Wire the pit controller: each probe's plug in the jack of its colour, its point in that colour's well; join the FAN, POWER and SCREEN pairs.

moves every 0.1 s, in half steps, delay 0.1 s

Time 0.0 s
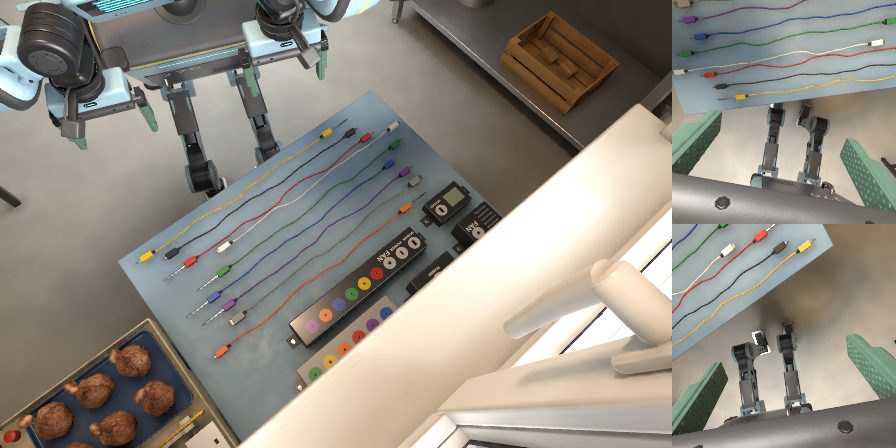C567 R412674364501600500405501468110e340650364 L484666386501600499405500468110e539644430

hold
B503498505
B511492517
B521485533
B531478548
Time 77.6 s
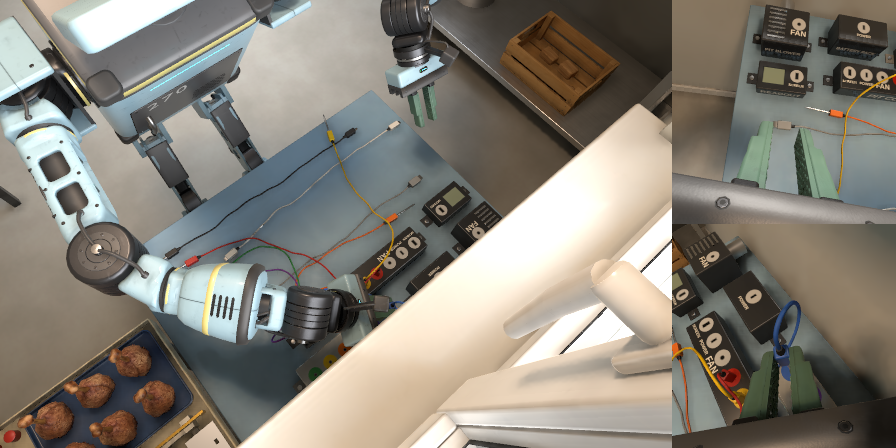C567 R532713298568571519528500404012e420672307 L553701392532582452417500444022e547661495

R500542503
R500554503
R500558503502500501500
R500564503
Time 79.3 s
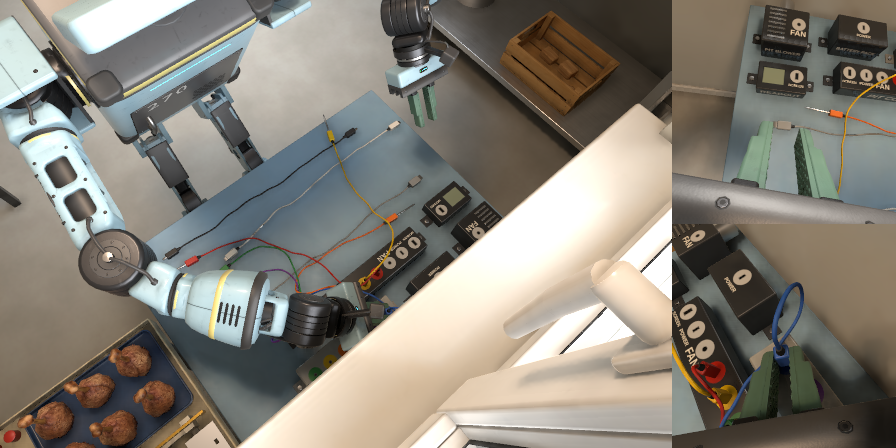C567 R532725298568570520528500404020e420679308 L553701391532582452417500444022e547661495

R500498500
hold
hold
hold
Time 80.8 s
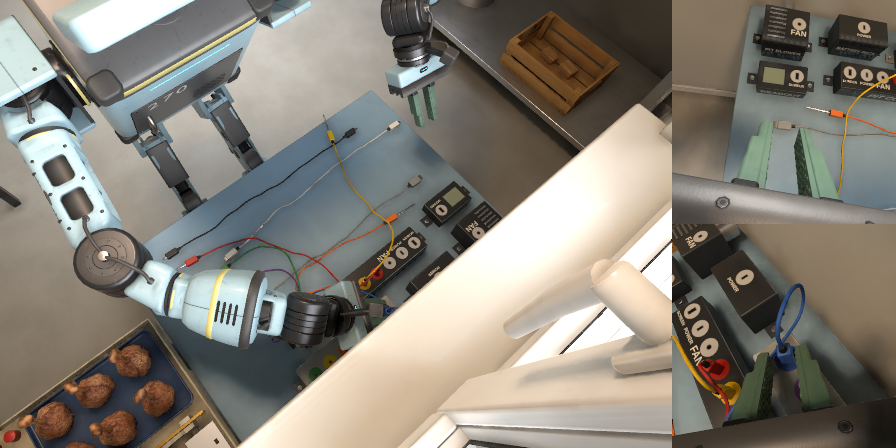C567 R528721297568571519527500404022e417676305 L553701392532582452417500444022e547660495

R448460494497498503500
R437470505486492520500e461446478
R424482517475486537500e475430487
R409490526468480549500e485422496
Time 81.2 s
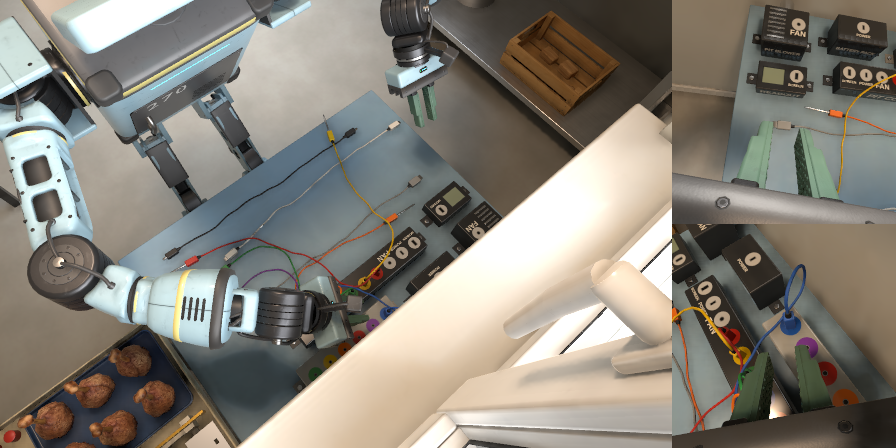C567 R512714299552584514535493406022e408666300 L553701392532582452417500444022e547660495

R398498530463478558500e496424505
R393500529462478559500e505426512 Le500498500
R394510532463480560500e516434518
R395518530462480562500
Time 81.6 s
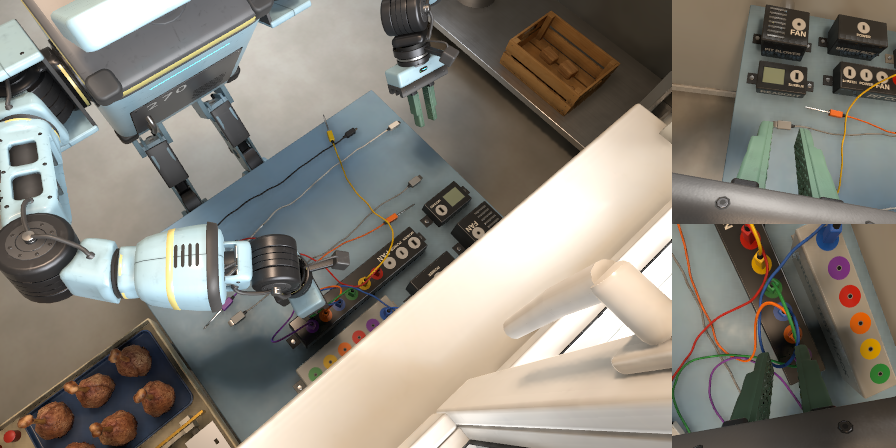C567 R492715304516599495551487415022e407650302 L553701392532582452417500444022e547660495

R398526530460478561500
R401532530461478561500
R403536529460478561500
R410538527462478559500e560494537
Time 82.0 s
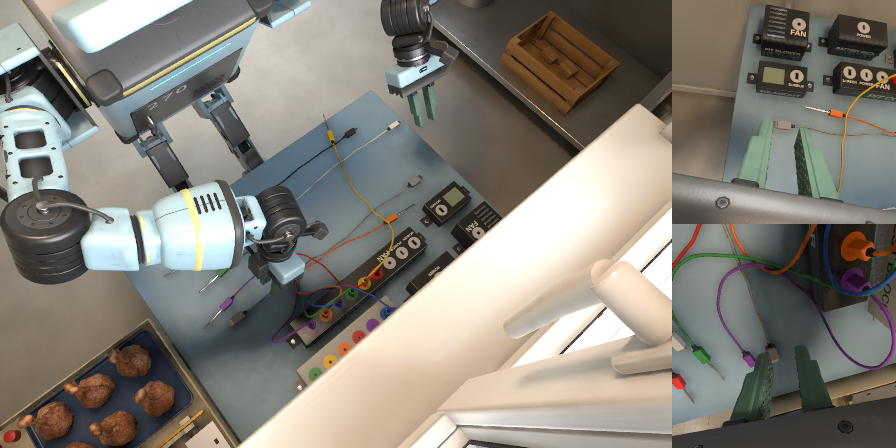C567 R470722310476591465569490428022e415645307 L553701392532582452417500444022e547660495

R421540523466480555500e568508540
R440548516475486539500e552526528
R458556507487492523500e533534514
R473554501494496511500
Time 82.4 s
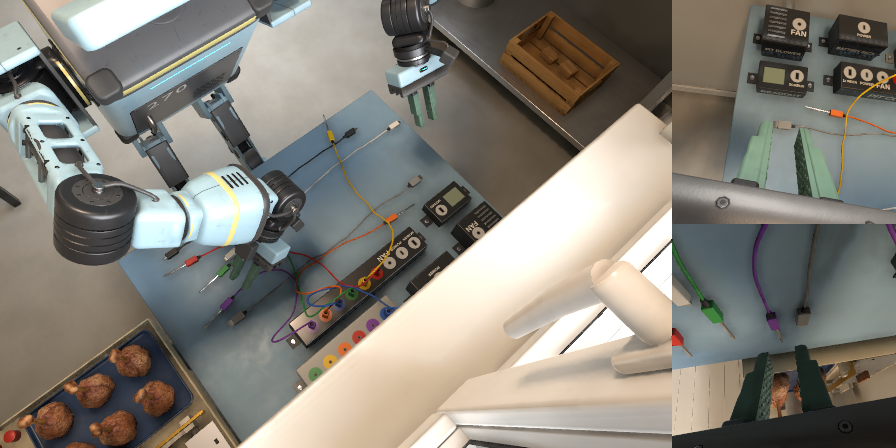C567 R456732314457572446578499437022e425649313 L553701392532582452417500444022e547661495

R488542498
R496524499
hold
R500502500
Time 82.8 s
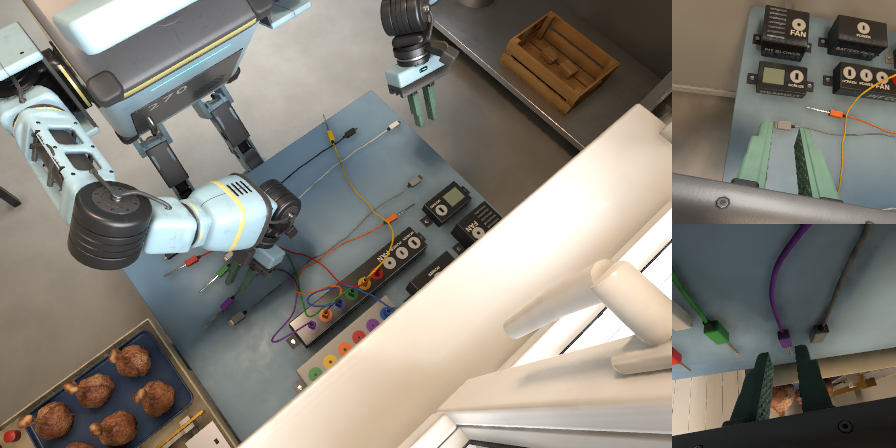C567 R454738313456571445578499437022e427652313 L553701392532582452417500444022e547661495

hold
R498502499
R492510491500502500500
R485518480
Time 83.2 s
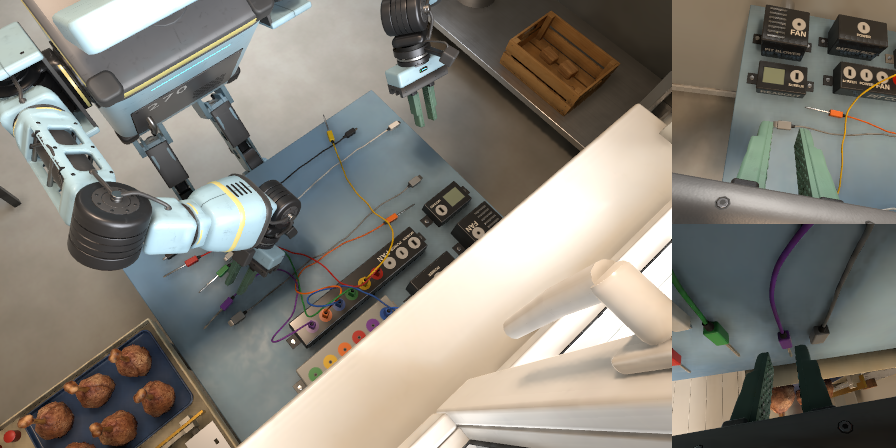C567 R454739312456571445578500437022e426653312 L553701392532582452417500444022e547661495

R482524475
R482526475
R486522483
R489518488e492520491
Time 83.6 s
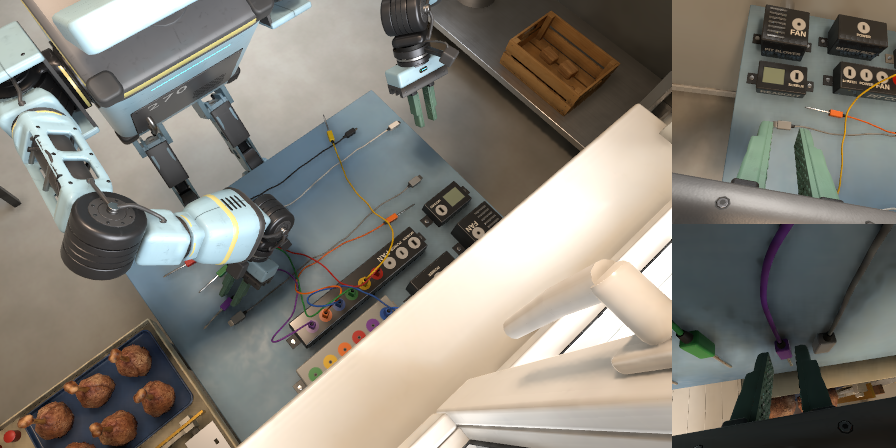C567 R450744307456571445577500437022e423656310 L553701392532582452417500444022e547661495

R495510493e489520488 Le500492500
R498504499e489516491
R500502497500502500500
hold
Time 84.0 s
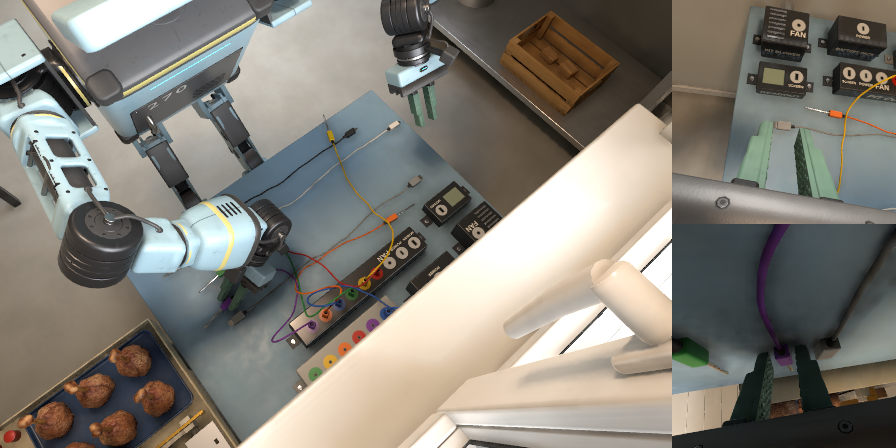C567 R449746307455571445577500436021e421659308 L553701392532582452417500444022e547660495

R500500500
hold
hold
R500500500500500500478
hold
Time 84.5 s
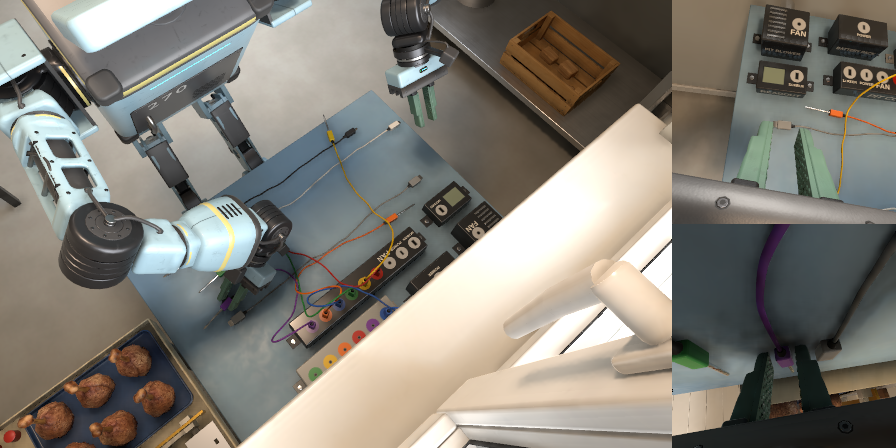C567 R449746307455571445577500436015e421659308 L553701392532582452417500444022e547660495

hold
hold
R500488500504500495500
R502466501509502486500
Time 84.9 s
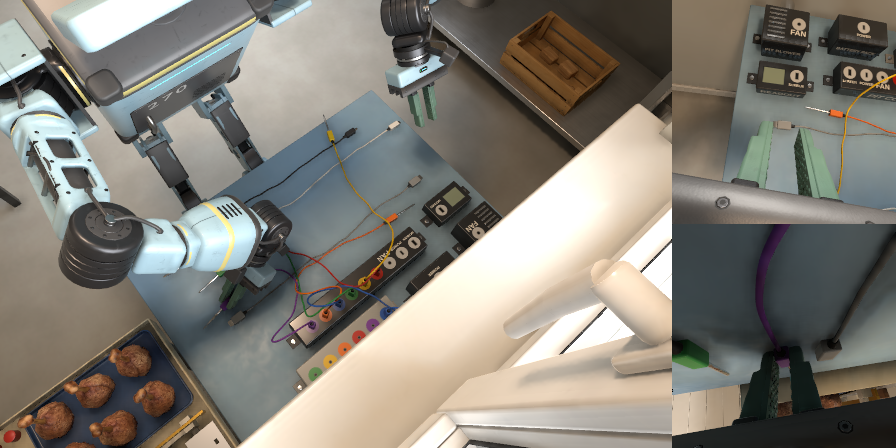C567 R449744307457573447577499436012e420659308 L553701392532582452417500444022e547660495

R506440502513504477500
R512418505521504468500
R526404503526506462500
R543398501530508457500e412446482
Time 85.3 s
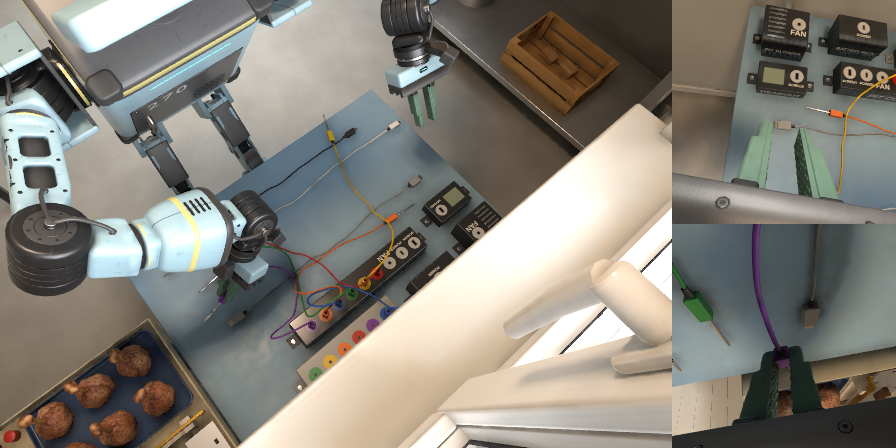C567 R452728307473587459574492433012e404647302 L553701392532582452417500444022e547660495

R564398498531508453500e428458490
R582406498530508454500
R595414495530508454500
R600416494530506454500
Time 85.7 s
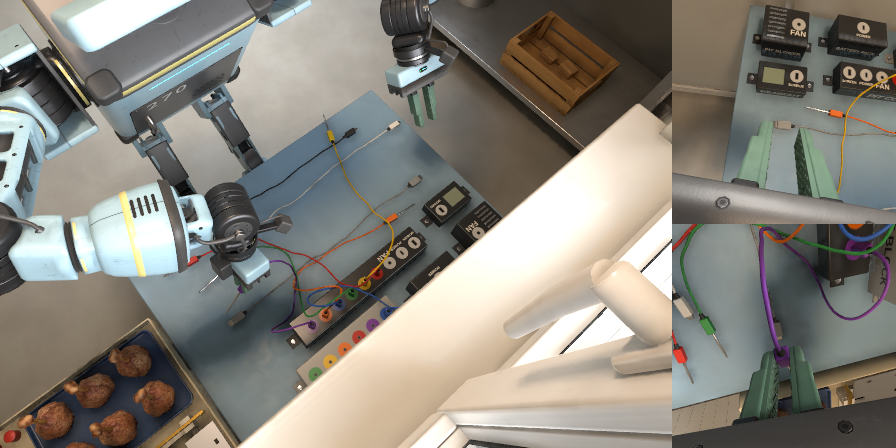C567 R469707307504598482565484426012e393642300 L553701392532582452417500444022e547660495

R600414494528506456500
R598414495528508456500e506506499
R598414495527508455500e512504502
R600412494528506453500e520512501
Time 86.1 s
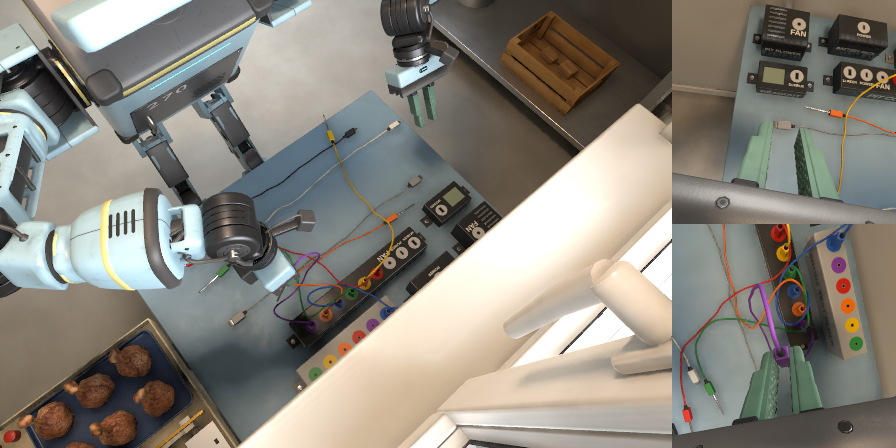C567 R491688306536593502555481419012e395643300 L553701392532582452417500444022e547660495

R602420493529506452500e524524499
R604436487533508447500e524538496
R594482477530510457500e531552497
R573544464519510480500e540552502
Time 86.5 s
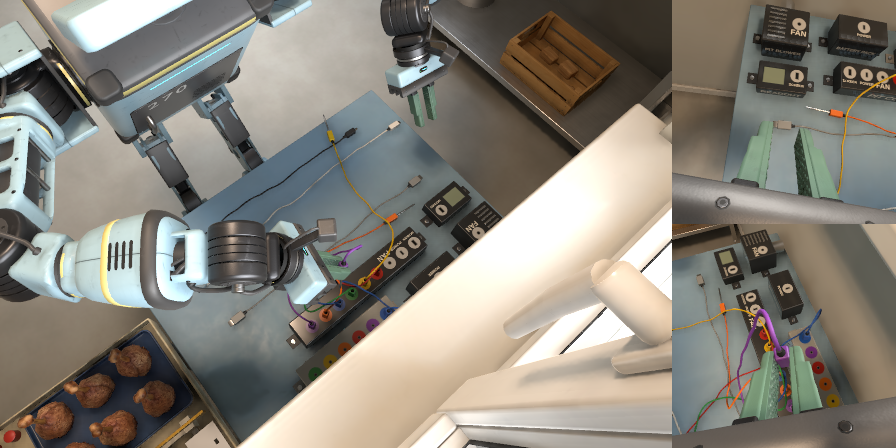C567 R514676302567571520543484411012e401650300 L553701392532582452417500444022e547660495

R553592464511510496500
R538610466507508501500
R525608469507510504500
R517594473512514505500
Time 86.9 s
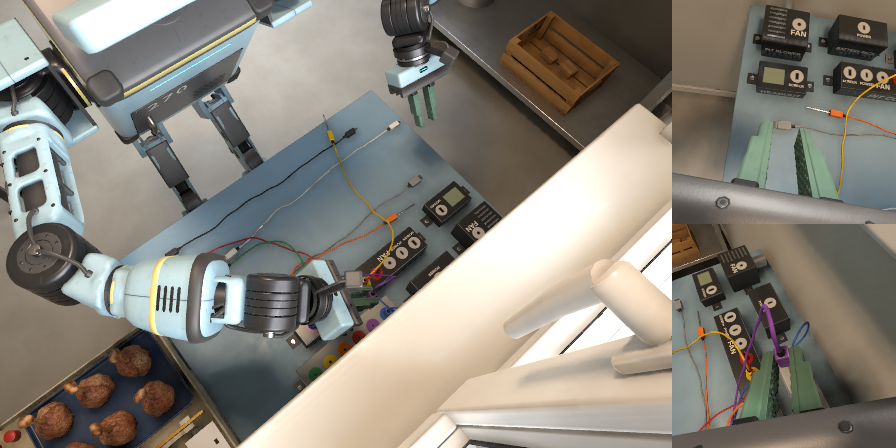C567 R522696295568570520538490408012e410663301 L553701392532582452417500444022e547660495

R512574482513514506500
R509556486512514505500e515524507
R505534491509512502500e507510504
R501516496504506501500
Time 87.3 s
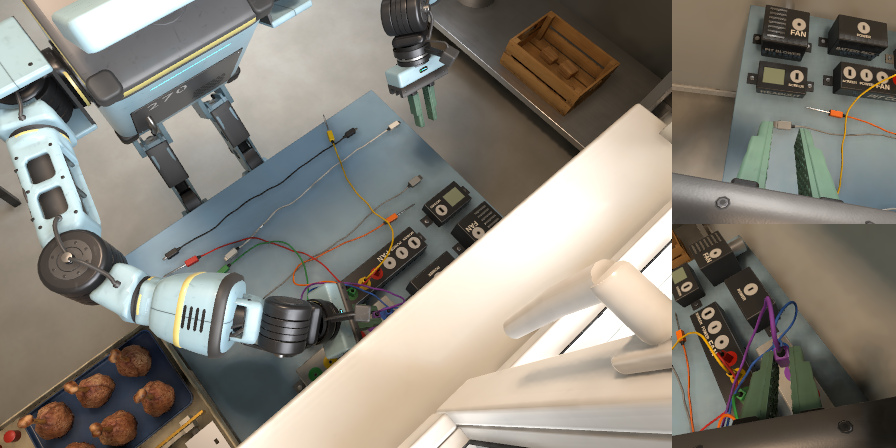C567 R524708292568571519528499404012e413669303 L553701392532582452417500444022e547660495

hold
hold
R500500500
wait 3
R503506503
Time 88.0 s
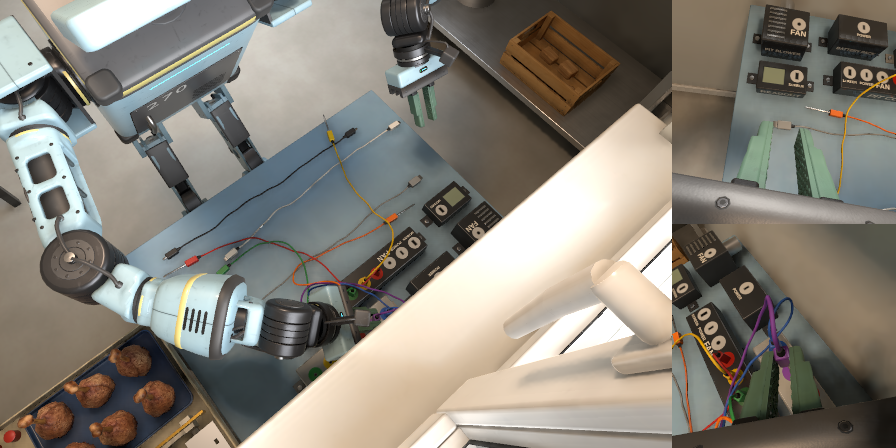C567 R524709292568571519528500404012e413670303 L553701392532582452417500444022e547660495

R506510505
R505512504
R502510501
R500512500
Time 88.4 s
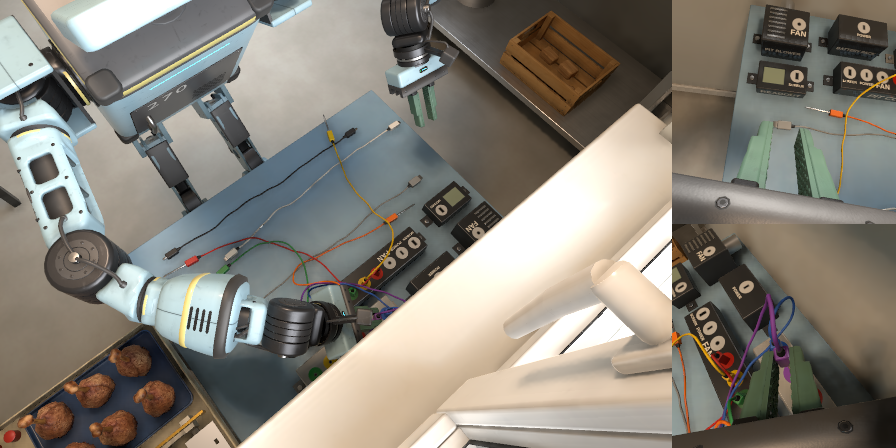C567 R525711292568571519528500404012e414671303 L553701392532582452417500444022e547660495

R500512500
R500510500
hold
hold
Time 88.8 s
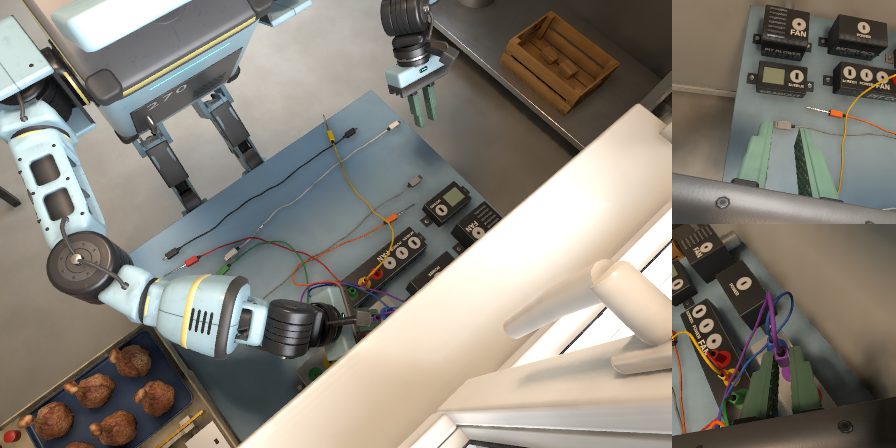C567 R525713292568571519528500404012e414672303 L553701392532582452417500444022e547660495

hold
R500520500
R500540500
R500552500
R499556502
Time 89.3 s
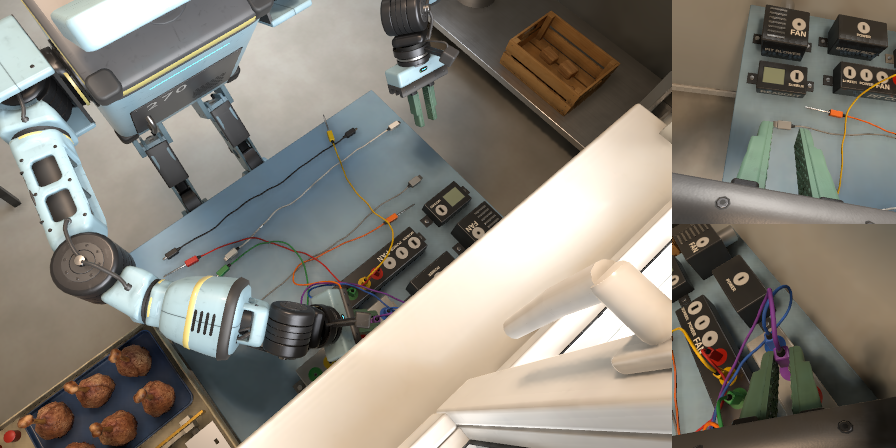C567 R525718292569570519528499404012e414676304 L553701392532582452417500444022e547660495

R500562503
R500560503e509520508
R500542503
hold
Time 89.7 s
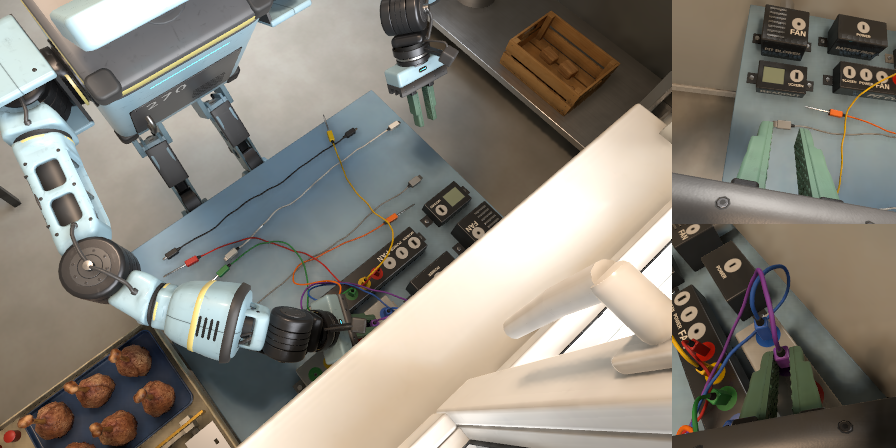C567 R525725292570569519527499404012e414679304 L553701392532582452417500444022e547660495

R499524502
R500514503
R500506503
R500498503
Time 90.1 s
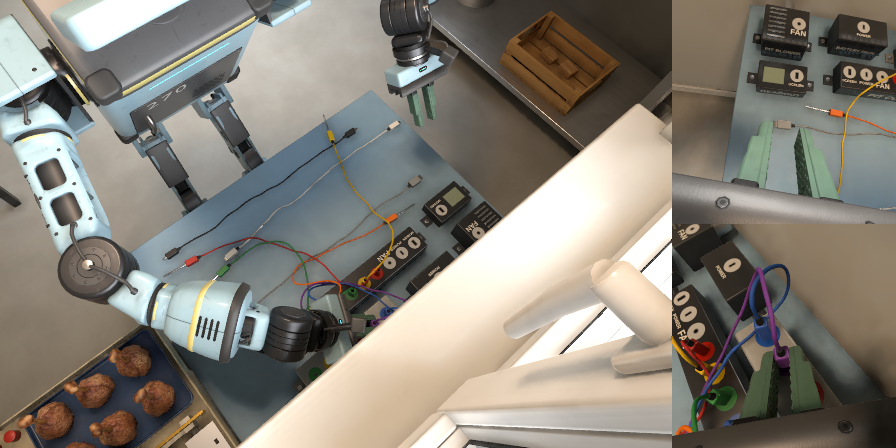C567 R525725292570569519528499404012e414679304 L553701392532582452417500444022e547660495

R500496503
hold
hold
R500496503500500503510
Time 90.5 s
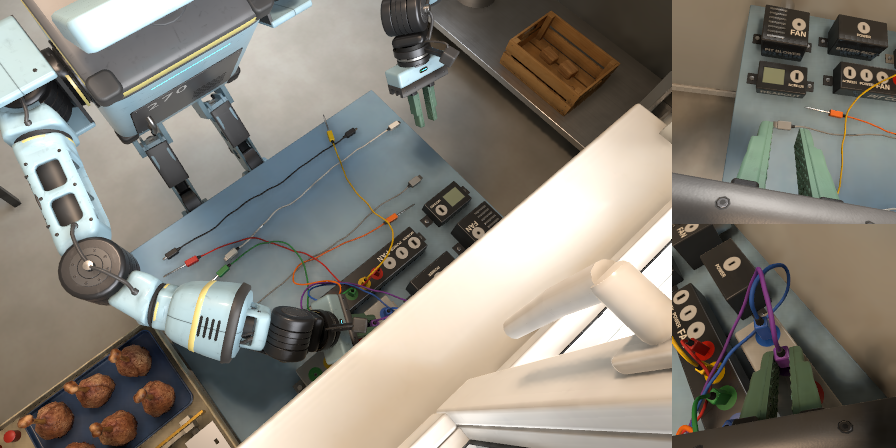C567 R525725292569570519528499404012e414679304 L553701391532582452417500444022e547660495

hold
hold
hold
hold
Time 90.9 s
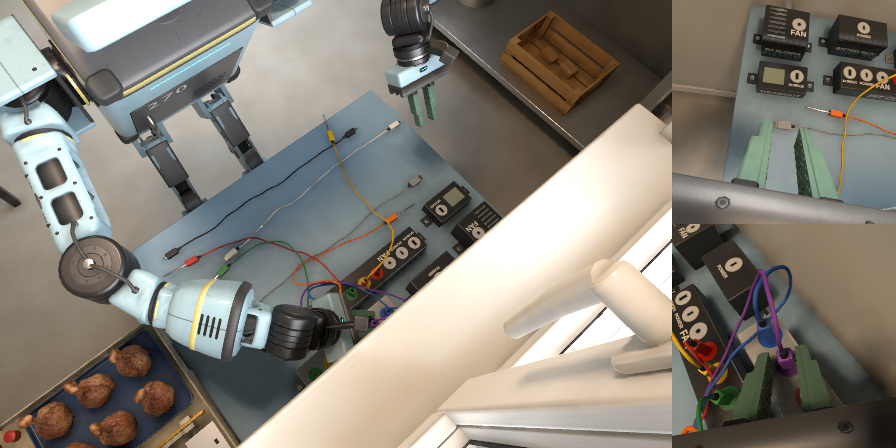C567 R525724292568571519528500404022e414678304 L553701392532582452417500444022e547660495

hold
hold
R485486496
R469470490
R456460490
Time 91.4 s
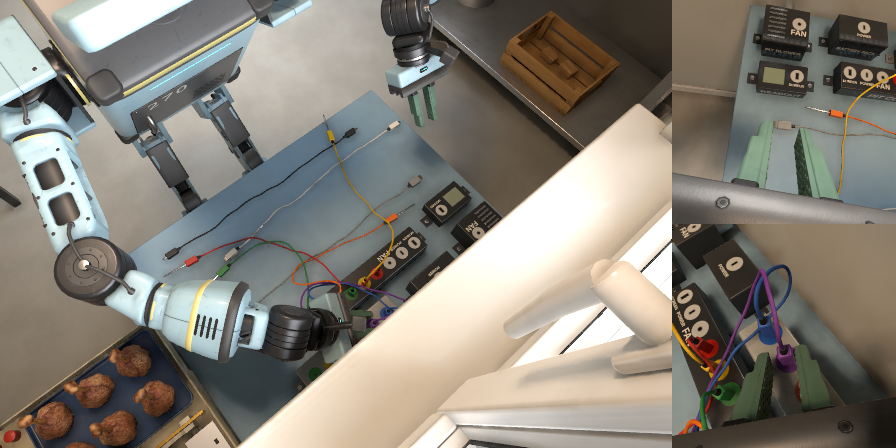C567 R522721291568571519528500404022e411676302 L553701392532582452417500444022e547660495

R450460495500498503500
R434468505493496518500e452450479
R418480518486494533500e459430484
R402488531479492545500
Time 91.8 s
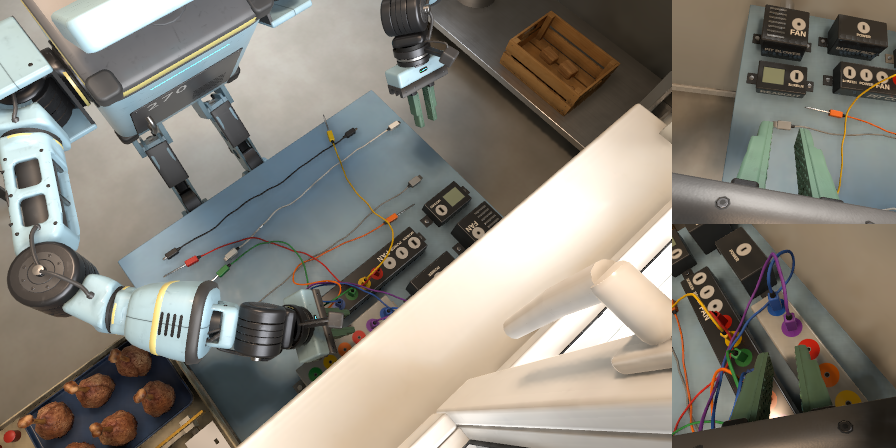C567 R505714293555582515531497405022e400666298 L553701392532582452417500444022e547660495

R390494539475490552500
R384502547476490555500
R386508554476490558500e495438509
R394518560476490558500e510444513
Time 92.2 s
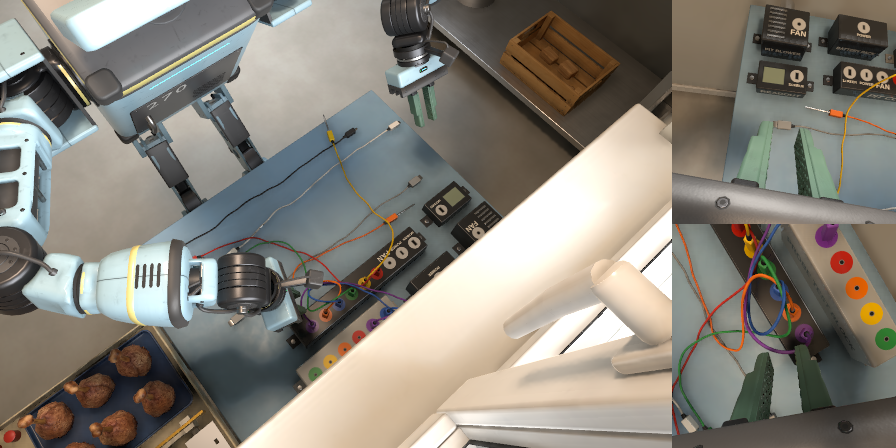C567 R483715302522597503538494408022e395652297 L553701392532582452417500444022e547660495

R399524567474490557500e527456517
R403528571476490555500e542464521
R405530572476490555500
R406528570476492555500
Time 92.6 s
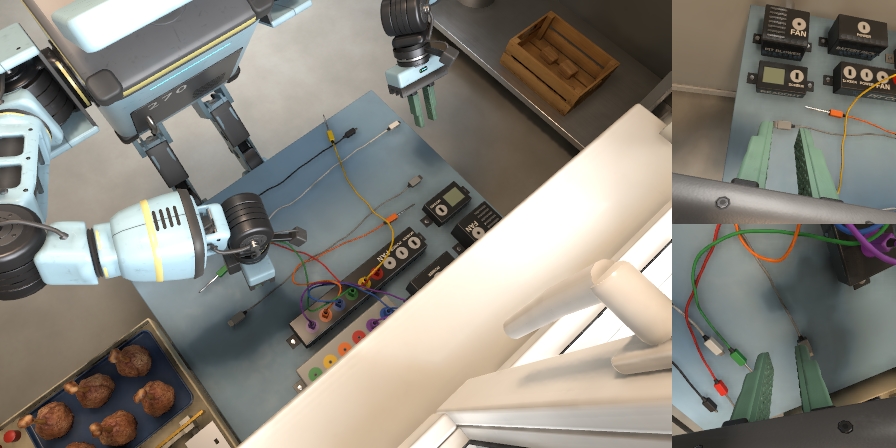C567 R459721319478596481548494412022e402644302 L553701392532582452417500444022e547660495

R406528570476492555500
R410528569476490555500e584502540
R418532562477490553500
R435542545483494540500
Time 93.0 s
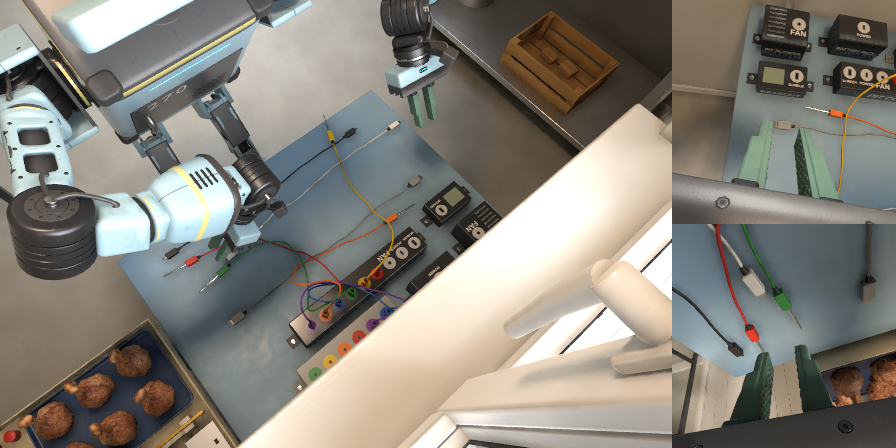C567 R440728332446576463555498416022e419645309 L553701392532582452417500444022e547660495

R453552529491496524500
R471550513
R486542504500500503500
R494524501
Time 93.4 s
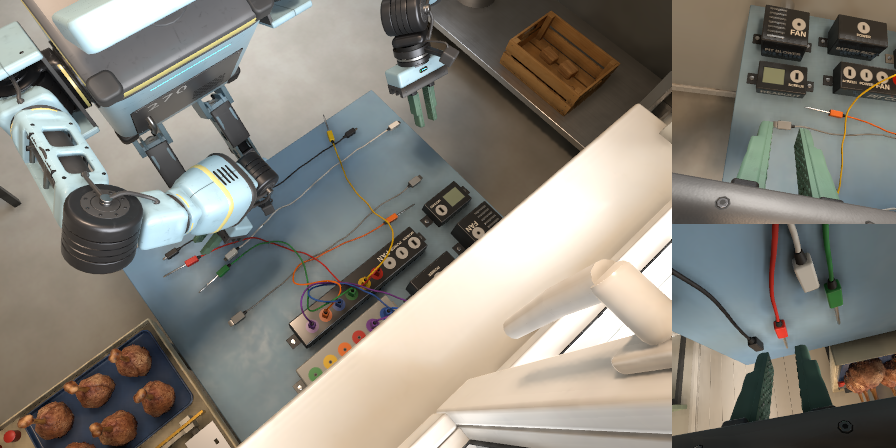C567 R435737335441571461556500417022e425653311 L553701392532582452417500444022e547660495

R500508500
hold
hold
R491510492500502500500
R480520486
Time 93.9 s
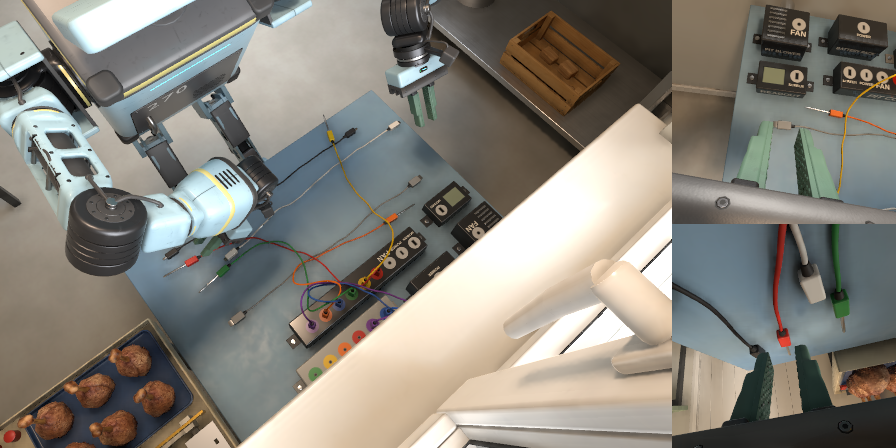C567 R435738334441571461555500417022e424655311 L553701392532582452417500444022e547660495

R476526485500504500500e489506491
R477526484e486508489
R482524488e491512492
R487520494
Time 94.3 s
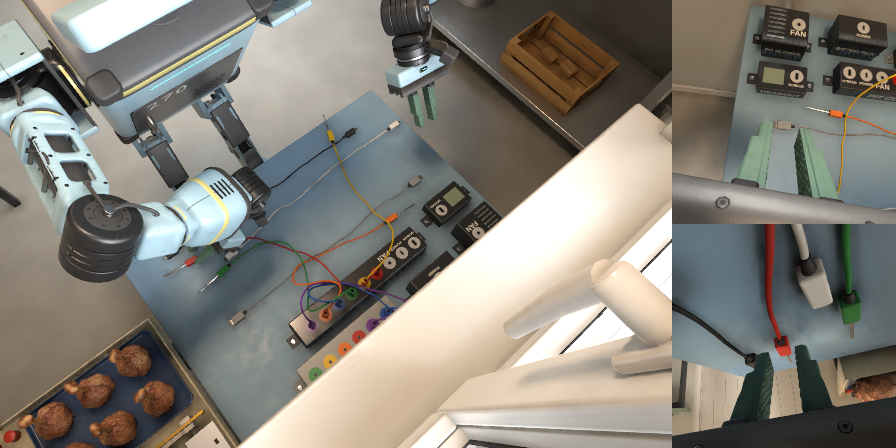C567 R430744331440571462553500416022e422657309 L553701392532582452417500444022e547660495

R494510495
R497504497
hold
hold
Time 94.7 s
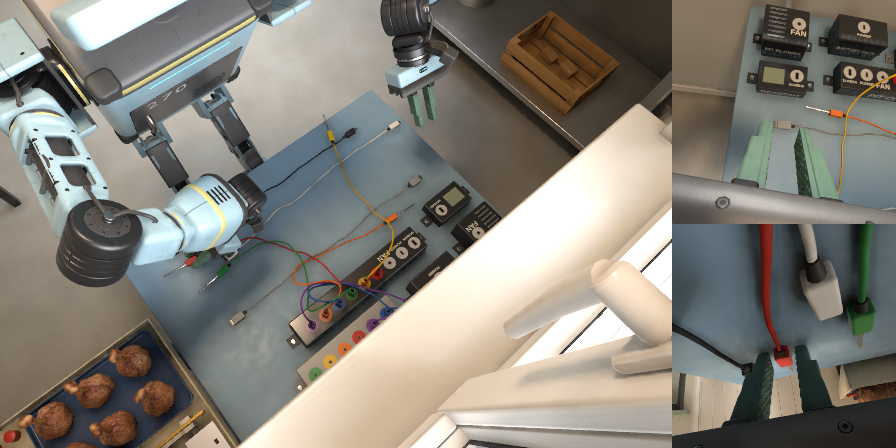C567 R428746330440571462554500416022e421658308 L553701392532582452417500444022e547659495

hold
R500500500500500500478
hold
hold
hold
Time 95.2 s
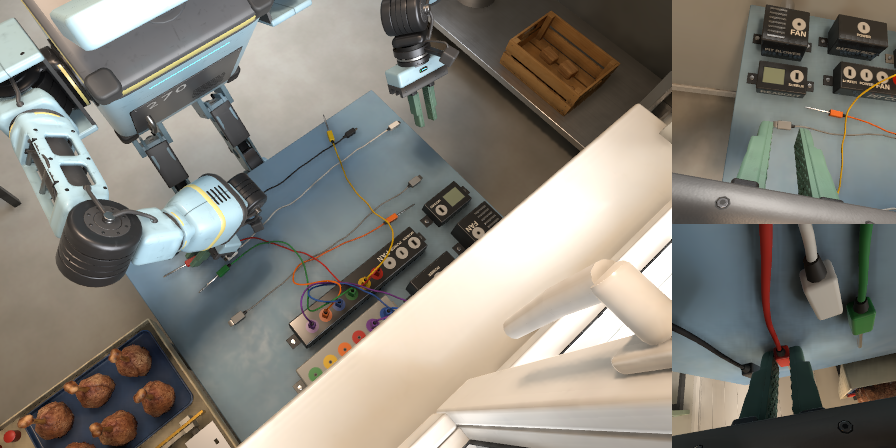C567 R428746330440571462554500416012e421658308 L553701392532582452417500444022e547659495

R500488500502500494500
R503466500506500487500
R507440501511500478500
R513416500514500470500
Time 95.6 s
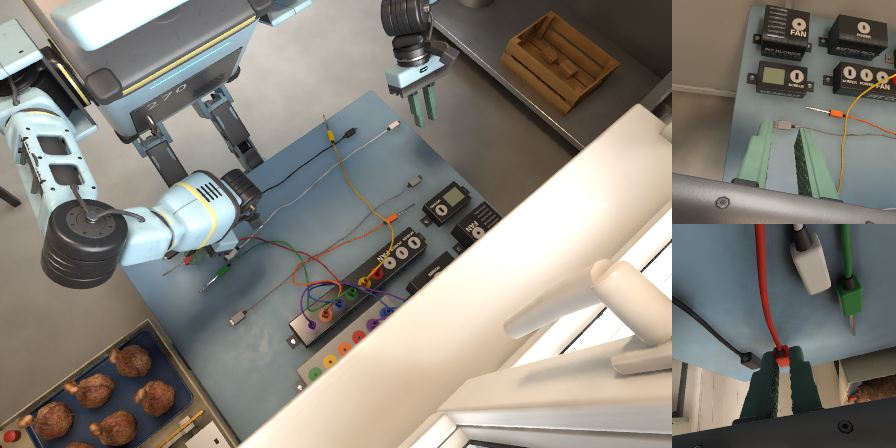C567 R429739330448578465554498416012e415651305 L553701392532582452417500444022e547659495

R526402493518500463500
R547400484520500457500e393434485
R568406473518498456500e408454492
R588418466518498456500e430476494
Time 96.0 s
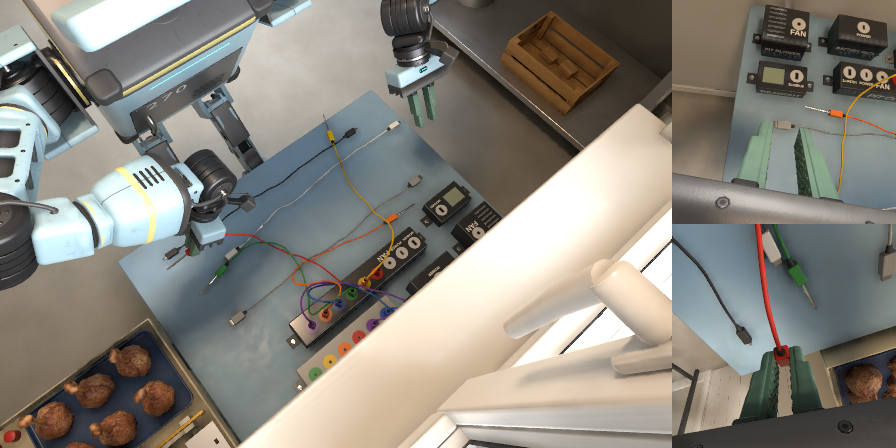C567 R439717327475594477553494416012e393637301 L553701392532582452417500444022e547660495

R600426458520498457500e450492495
R601430456519498458500e465502495
R602430457517500457500e477508494
R602428457518500456500e487510494
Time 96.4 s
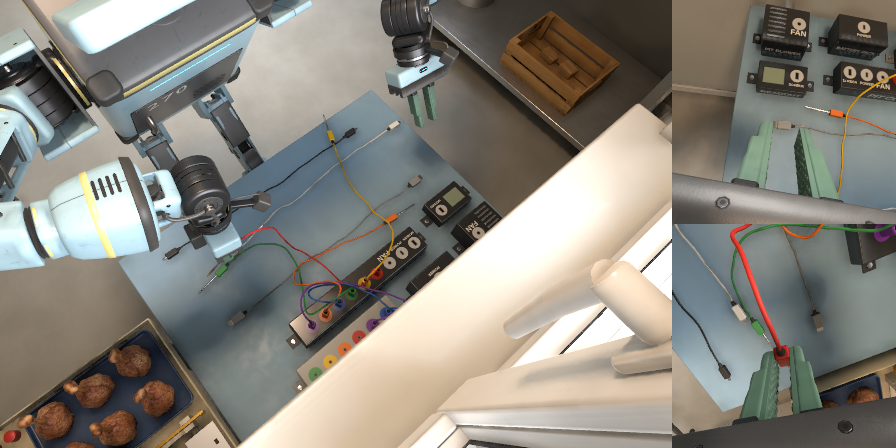C567 R461701318507599491552489415012e385637300 L553701392532582452417500444022e547660495

R601430456519498458500e497512495
R601428459519498458500
R603426460518500456500
R601426459518500456500
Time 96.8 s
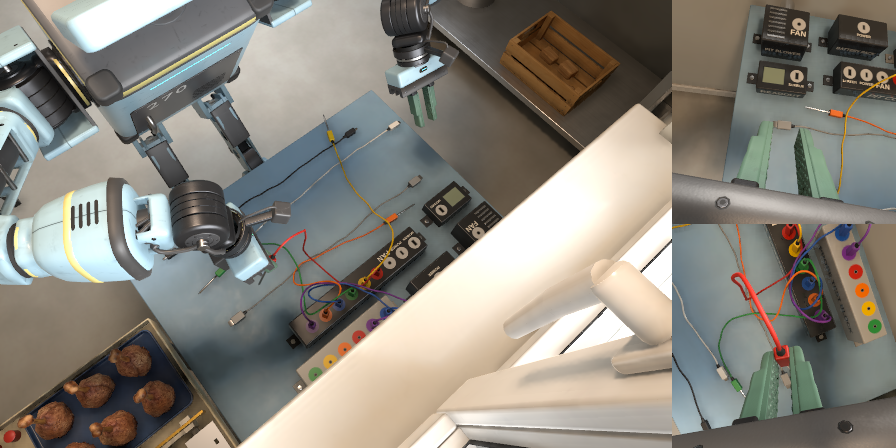C567 R483684309538592506548485414012e386640299 L553701392532582452417500444022e547660495

R604434456520498454500e529528496
R609450450522498451500e538542495
R599492449520502460500e543558494
R576552448514508480500e548558498
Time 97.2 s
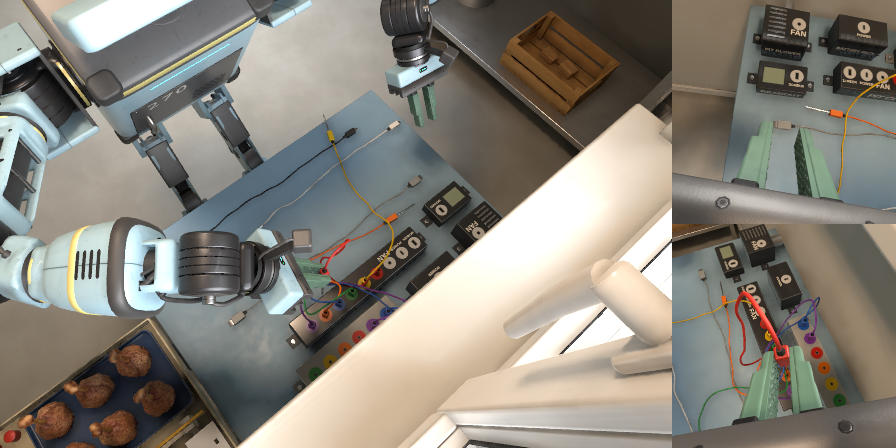C567 R505674299566573519544484412012e394649298 L553701392532582452417500444022e547660495

R555594455509508495500e547554502
R538612464507508501500
R524610471507510504500
R517598476512514505500
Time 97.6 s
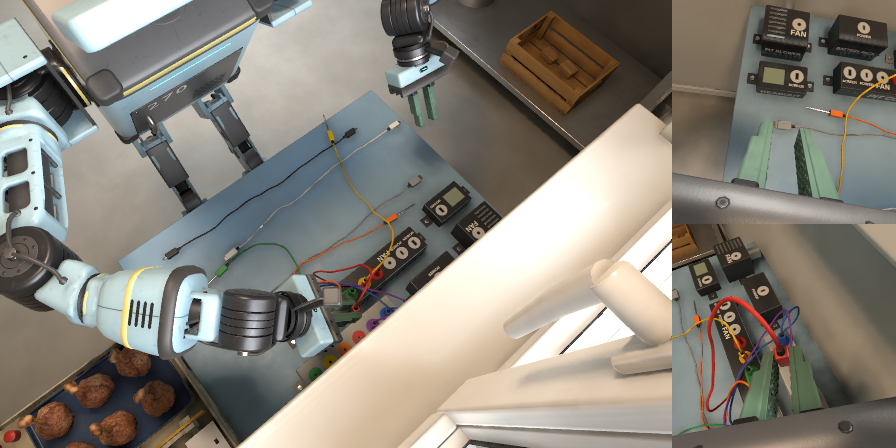C567 R515695290568571520538489408012e403662299 L553701392532582452417500444022e547660495

R514578480515514504500
R510558488513514506500
R504536493509512505500
R501518498
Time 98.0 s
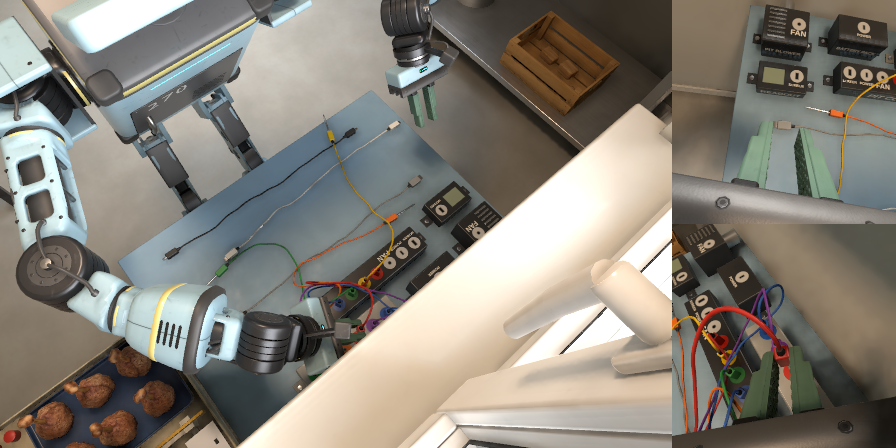C567 R517708286568571519528499404012e407669300 L553701392532582452417500444022e547660495

hold
hold
hold
R500500500501500498500
hold
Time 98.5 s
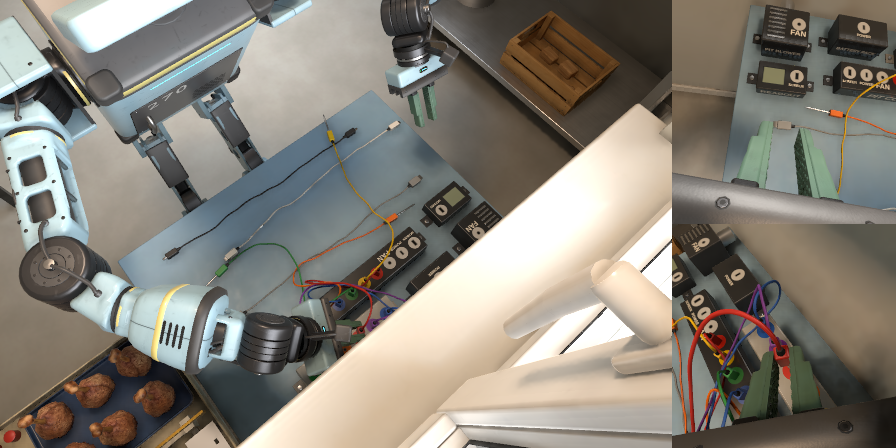C567 R517709286568571519528500404012e407669300 L553701392532582452417500444022e547660495

hold
hold
R504504501
R507508501e510496503
R507510501
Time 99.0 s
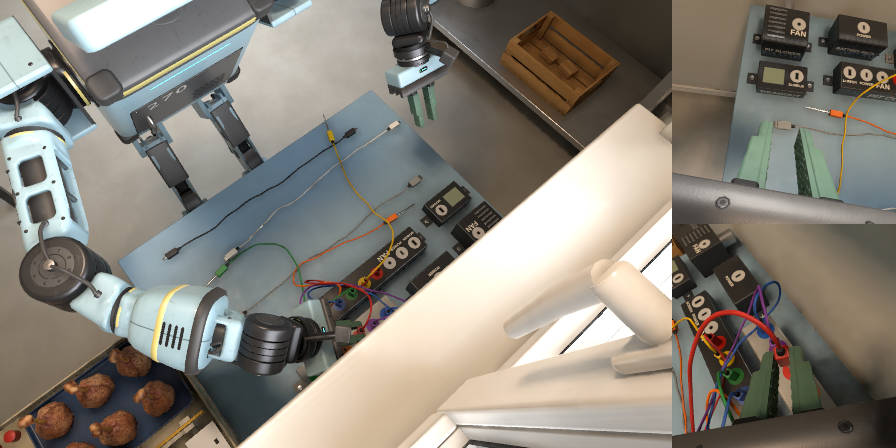C567 R518710286568571520528500404012e408669300 L553701392532582452417500444022e547660495

R503510500
R499514502
R497514500
R500512500
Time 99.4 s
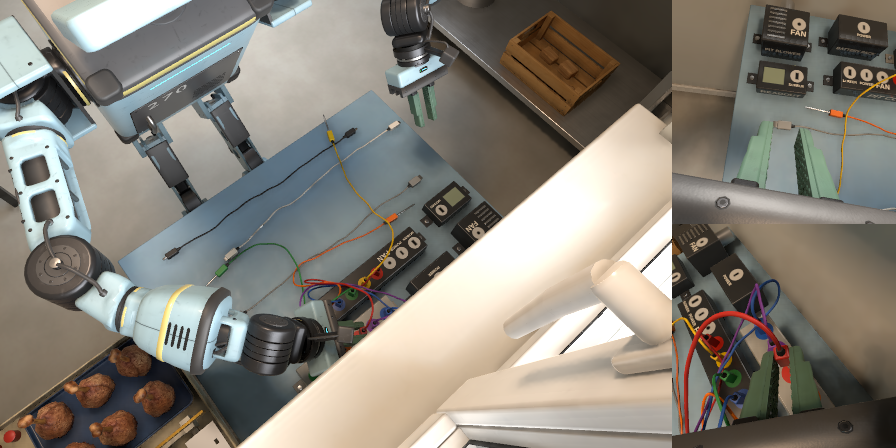C567 R518712286568571519528500404012e408671300 L553701392532582452417500444022e547660495

hold
hold
R500500500500500500500
hold
